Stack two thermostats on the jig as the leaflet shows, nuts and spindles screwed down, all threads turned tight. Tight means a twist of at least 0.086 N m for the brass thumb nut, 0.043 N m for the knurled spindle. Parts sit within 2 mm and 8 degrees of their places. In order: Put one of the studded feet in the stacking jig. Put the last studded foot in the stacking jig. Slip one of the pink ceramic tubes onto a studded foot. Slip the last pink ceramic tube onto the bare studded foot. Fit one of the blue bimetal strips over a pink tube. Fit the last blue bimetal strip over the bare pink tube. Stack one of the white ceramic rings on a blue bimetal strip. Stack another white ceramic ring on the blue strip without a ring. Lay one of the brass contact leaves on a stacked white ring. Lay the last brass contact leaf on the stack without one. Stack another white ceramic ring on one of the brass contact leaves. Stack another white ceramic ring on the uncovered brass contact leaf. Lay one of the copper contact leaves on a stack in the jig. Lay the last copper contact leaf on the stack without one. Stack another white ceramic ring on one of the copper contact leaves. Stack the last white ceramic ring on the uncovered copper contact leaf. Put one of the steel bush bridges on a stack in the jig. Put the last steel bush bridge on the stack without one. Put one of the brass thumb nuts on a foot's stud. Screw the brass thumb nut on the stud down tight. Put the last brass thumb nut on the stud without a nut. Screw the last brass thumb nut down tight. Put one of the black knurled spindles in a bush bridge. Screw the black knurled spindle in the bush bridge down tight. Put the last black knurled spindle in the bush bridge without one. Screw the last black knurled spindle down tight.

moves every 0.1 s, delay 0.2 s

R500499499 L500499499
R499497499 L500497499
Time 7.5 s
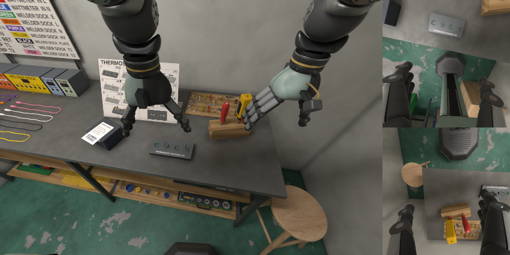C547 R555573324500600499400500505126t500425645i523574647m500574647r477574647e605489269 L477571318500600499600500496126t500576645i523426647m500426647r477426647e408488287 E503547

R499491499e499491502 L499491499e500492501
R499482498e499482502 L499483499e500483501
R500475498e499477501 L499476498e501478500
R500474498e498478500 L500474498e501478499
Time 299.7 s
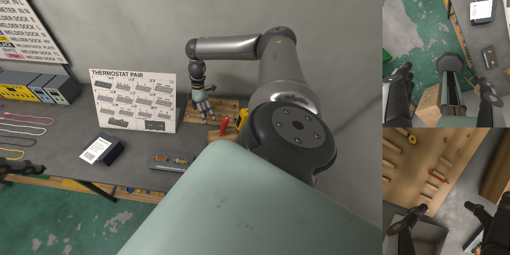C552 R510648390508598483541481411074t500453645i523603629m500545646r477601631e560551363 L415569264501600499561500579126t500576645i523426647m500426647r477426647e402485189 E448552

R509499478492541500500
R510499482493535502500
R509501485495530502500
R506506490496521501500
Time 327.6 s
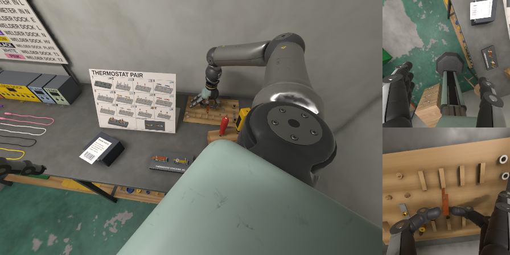C552 R524662412497600500402497518017t500482629i523600632m500516630r477601631e566555361 L415569264501600499561500579126t500576645i523426647m500426647r477426647e402486189 E448552

R501500498500501500500i500504496m500500501r500501499
R501500499500502499500
hold
hold
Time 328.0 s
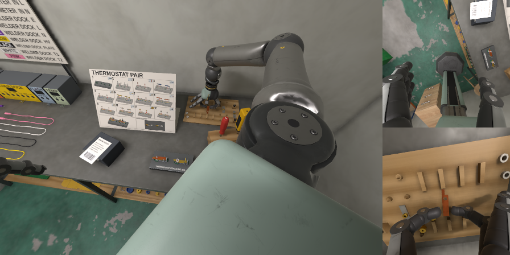C552 R524662412498600500402498520016t500482629i523600632m500516631r477602629e565555361 L415569264501600499561500579126t500576645i523426647m500426647r477426647e402486189 E448552

R500500498500501499500
R500501498
R501502499500501500500
R501503499
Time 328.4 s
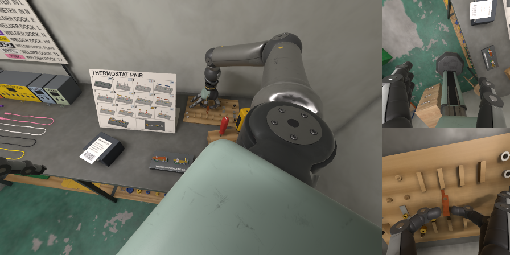C552 R524663412499600500402500521016t500482629i523600632m500516631r477602629e564555361 L415569264501600499561500579126t500576645i523426647m500426647r477426647e402486189 E448552

R500504498
R500504498
R500504499
R500503499
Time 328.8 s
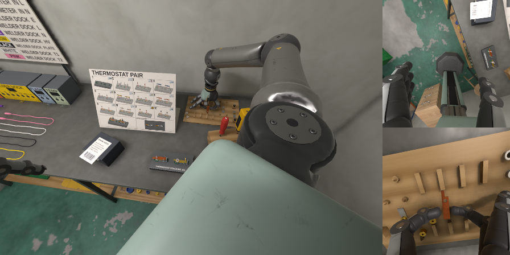C552 R524665412499600499402499522016t500482629i523600632m500516631r477602629e564555361 L415569264501600499561500579126t500576645i523426647m500426647r477426647e402486189 E448552

R500502498
R500501498
R500501499
R500501499
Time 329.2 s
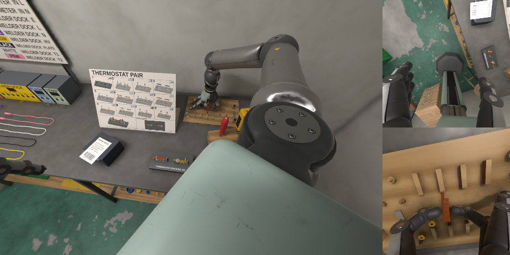C552 R524667412499600499402499522016t500482629i523600632m500516631r477602629e563556362 L415569264501600499561500579126t500576645i523426647m500426647r477426647e402486189 E448552

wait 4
Rt500501501m500501500
hold
hold
R500497499
R500496499
hold
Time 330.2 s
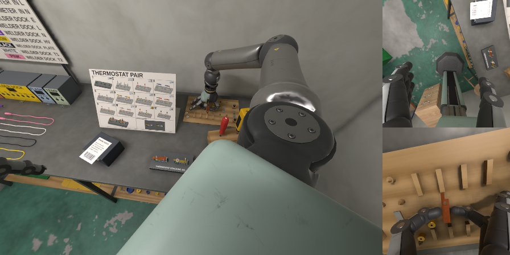C552 R524667412499600500402499522016t500483629i523600632m500516631r477602629e563556362 L415569264501600499561500579126t500576645i523426647m500426647r477426647e402486189 E448552

hold
hold
Rt500504500i500503497m500496500
Rt500505500m500495500
Rm500495500
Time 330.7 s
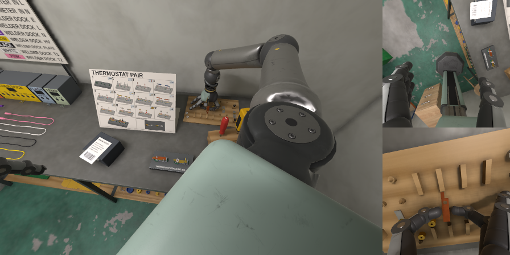C552 R524666412499600500402499522016t500483629i523600632m500516631r477602629e563556362 L415569264501600499561500579126t500576645i523426647m500426647r477426647e402486189 E448552

Rt500504500m500495500
Rt500504500m500495500
Rt500500499i500503497m500498499
Rt500501497i500501499m500495496r500498502
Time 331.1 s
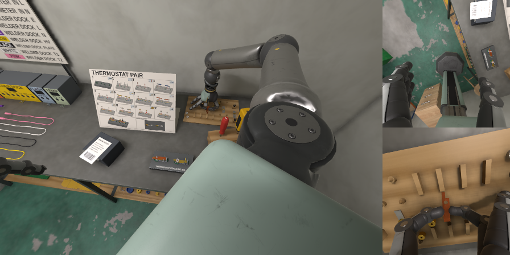C552 R524666412499600500402499522007t500487630i523599632m500512631r477602629e563556362 L415569264501600499561500579126t500576645i523426647m500426647r477426647e402486189 E448552

Ri500498501r500496503
Rt500503498i500498502m500494497r500495504
Ri500498501m500495498r500495504
hold
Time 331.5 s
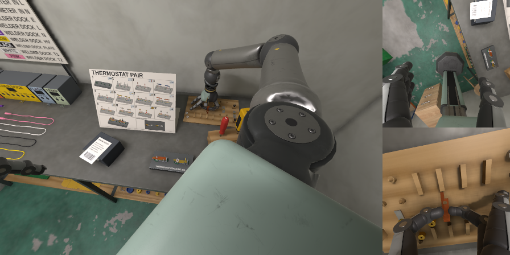C552 R524666412499600500402499522007t500487629i523596635m500511630r477600631e563556362 L415569264501600499561500579126t500576645i523426647m500426647r477426647e402486189 E448552

Rt500503499i500499501r500496503
Rr500496503
R501498498r500496503
R501494498r500496503
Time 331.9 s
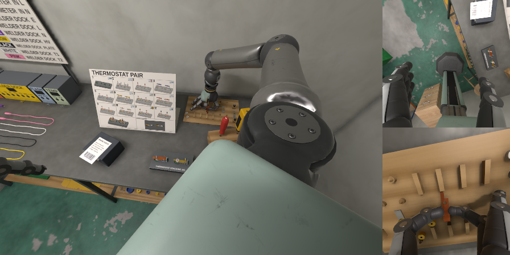C552 R524666412499600500402499522006t500487629i523594637m500511631r477595635e563556362 L415569264501600499561500579126t500576645i523426647m500426647r477426647e402486189 E448552

R500486499r500496503
R500476499r500496503
R497466496501494500500r500496503
R493458490500485500500
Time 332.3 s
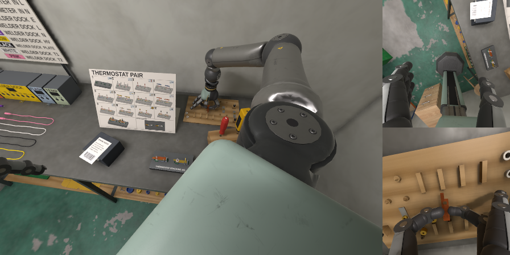C552 R524662412499600500402499522005t500487629i523594636m500510631r477590638e564555361 L415569264501600499561500579126t500576645i523426647m500426647r477426647e402486189 E448552

R488461484499473500500
R482476478499461499500
R479491474499454499500
R478497473499451499500
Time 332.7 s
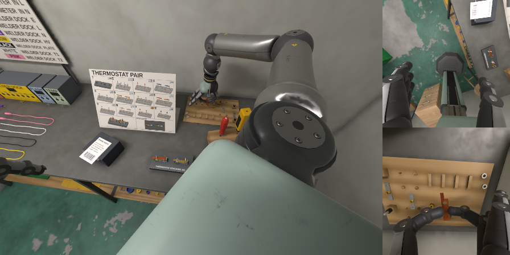C552 R520647408499600499400499492005t500487629i523594636m500510631r477587641e569552359 L415569264501600499561500579126t500576645i523426647m500426647r477426647e401486189 E448552

R481499472498452499500
R481499472498452499500
R481499471499452500500e491496504 Le500500501
R482499470499452499500
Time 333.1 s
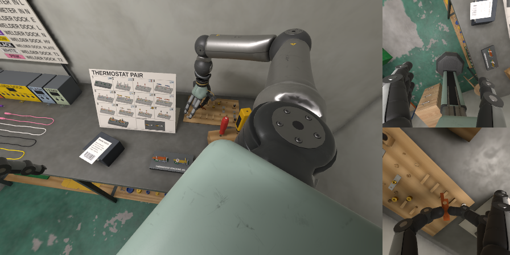C552 R511646396501600497430499428005t500487629i523594636m500510631r477587641e568552360 L415569264501600499561500579126t500576645i523426647m500426647r477426647e402486189 E448552

R483498470499453499500
R484499469499452499500
R485499469499452499500
R486499469500453498500
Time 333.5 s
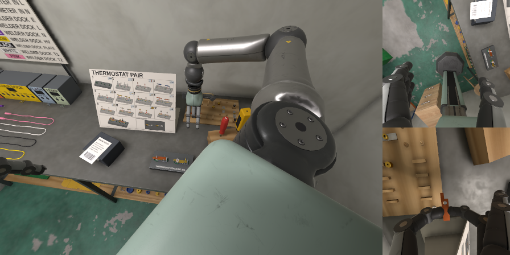C552 R504646384504600497496498400005t500487629i523594636m500510631r477587641e565551361 L415569264501600499561500579126t500576645i523426647m500426647r477426647e402486189 E448552

R487499468500453498500e487495504
R487499467500452499500
R488499468500452499500
R489500466500452499500
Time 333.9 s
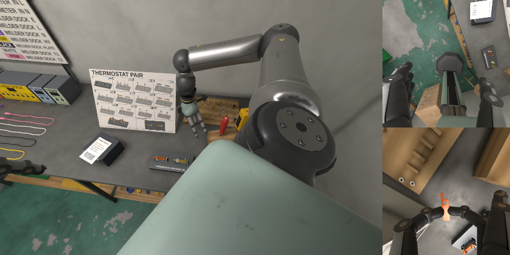C552 R498646371507600501563496422005t500487629i523594636m500510631r477587641e560550363 L415569264501600499561500579126t500576645i523426647m500426647r477426647e402486189 E448552

R490499466501452499500
R492499466501452499500
R493499466501451499500e487497503
R493499466501452500500e489496503
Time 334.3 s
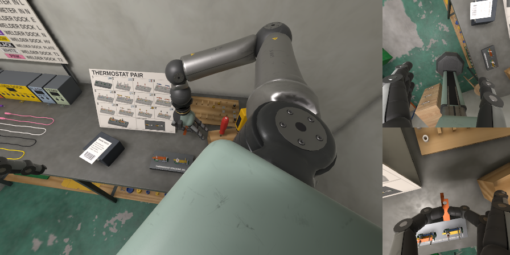C552 R493646357505600507599496484005t500487629i523594636m500510631r477587641e556549364 L415569264501600499561500579126t500576645i523426647m500426647r477426647e402486189 E448552

R494499466501453500500
R496500466501453500500
R496500467501453500500
R497499468501455500500
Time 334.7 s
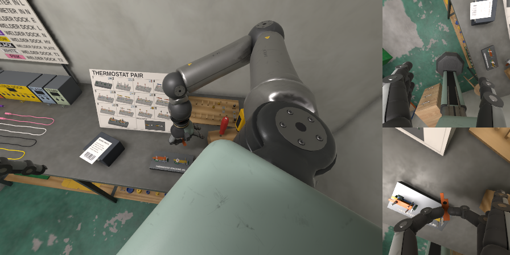C552 R490647343499599510584495554005t500487629i523594636m500510631r477587641e551549366 L415569264501600499561500579126t500576645i523426647m500426647r477426647e402486190 E448552

R499499474501464501500e493499502
R500500485500480501500e496498502
R500501493500492500500e498501500
R500501496500496500500
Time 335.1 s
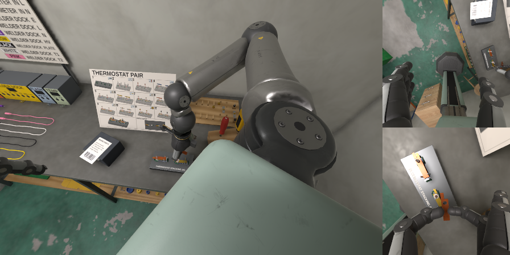C552 R489646331493599509540494591005t500487629i523594636m500510631r477587641e547550367 L415569264501600499561500579126t500576645i523426647m500426647r477426647e402486190 E448552

R500501496500496500500
R500501496500495500500
R499501494500495500500e499508501
R498501492500495500500e502523500
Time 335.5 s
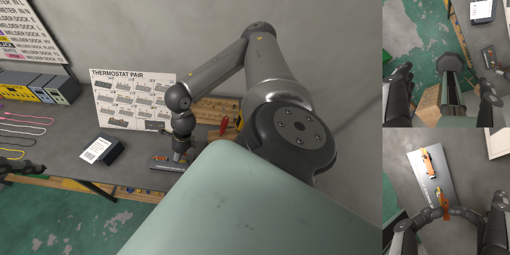C552 R489647329492599509533495594005t500487629i523594636m500510631r477587641e547550367 L415569264501600499561500579126t500576645i523426647m500426647r477426647e402486190 E448552

R499501494500495500500e510535498
R502501498500496500500e512531495
R502501499500496500500e507518496
R500501497501495500500e500509499
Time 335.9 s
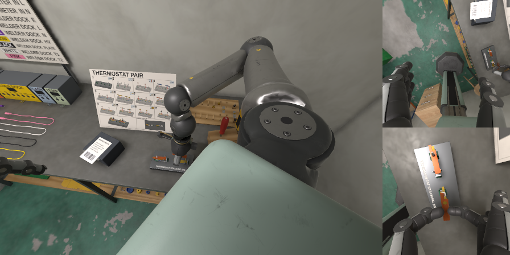C552 R489648328491599507526495597005t500487629i523594636m500510631r477587641e548559366 L415569264501600499561500579126t500576645i523426647m500426647r477426647e402485190 E448552

R500503496501495500500
R500510495501495501500
R501515495500496500500e499501501
R501510496500497500500e496497501
